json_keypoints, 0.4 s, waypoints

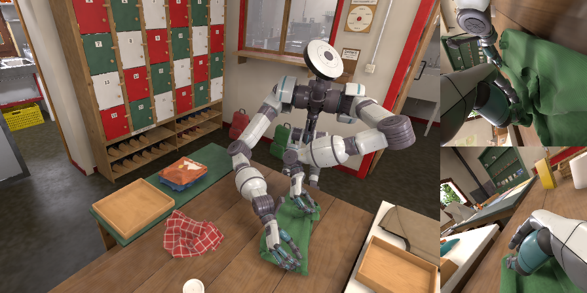R 990 49 43, 20 87 -46, 98 -20 4, 21, tips 21 36 153, 30 76 156, 6 79 155. L 697 77 61, 18 78 -60, -96 27 5, 16, tips 21 -39 153, 30 -76 156, 6 -76 155. Base. Camera 1667 -10 902, -80 -32 -51, -38 93 2
{"right": {"points": [966.1, -54.5, 98.0, 969.9, 53.5, 41.9, 1009.8, 45.2, 43.6], "thumb": [21.5, 36.4, 153.2], "index": [29.7, 76.0, 155.8], "middle": [5.7, 79.1, 155.0]}, "left": {"points": [675.3, -16.1, 133.3, 679.6, 82.1, 62.0, 714.7, 72.3, 60.0], "thumb": [21.4, -38.8, 153.3], "index": [30.2, -75.8, 155.8], "middle": [5.8, -75.6, 154.9]}, "base": [0.0, 0.0, 0.000]}

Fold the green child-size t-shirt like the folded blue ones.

{"right": {"points": [966.0, -51.8, 106.0, 956.0, 54.6, 42.0, 1021.9, 41.2, 44.8], "thumb": [21.4, 23.8, 153.3], "index": [30.1, 91.4, 155.1], "middle": [5.7, 91.8, 154.2]}, "left": {"points": [675.3, -13.3, 138.3, 666.0, 84.5, 62.4, 726.6, 67.7, 59.5], "thumb": [21.4, -26.4, 153.1], "index": [29.8, -90.1, 155.4], "middle": [5.7, -89.0, 154.4]}}
